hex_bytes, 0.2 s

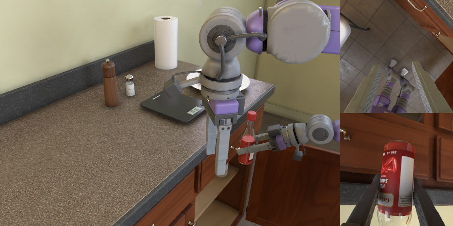R 236 591 818, -83 47 30, -34 -1 -94, 46. L 85 362 464, 2 100 -1, -16 1 99, 52. Camera 1455, 0 49 87, 100 0 0

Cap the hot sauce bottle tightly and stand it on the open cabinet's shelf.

8D37F987F8008008008E580680A8FA80080080058D
